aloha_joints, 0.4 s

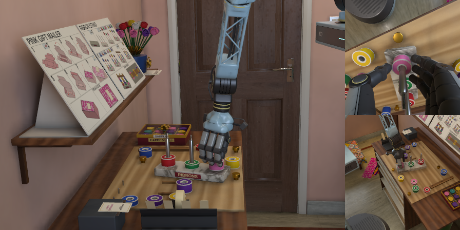R joints -33 70 -27 117 -65 -23 34, 588 64 91, 11 -3 -99, 57 82 4, 53, tips 0 -41 176, 30 30 177, 0 35 179, -30 30 178. Torso joints 859. Camera 799 1703 680, -3 -97 -25, -100 5 -4
[-0.578, 1.216, -0.464, 2.041, -1.142, -0.400, 0.594, 0.35, 0.000, -0.041, 0.176, 0.030, 0.030, 0.177, 0.000, 0.035, 0.179, -0.030, 0.030, 0.178, 0.859]

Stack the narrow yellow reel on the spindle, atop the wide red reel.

[-0.553, 1.020, -0.456, 2.119, -1.415, -0.343, 0.732, 0.53, 0.000, -0.055, 0.175, 0.030, 0.050, 0.178, 0.000, 0.051, 0.178, -0.030, 0.050, 0.178, 0.859]
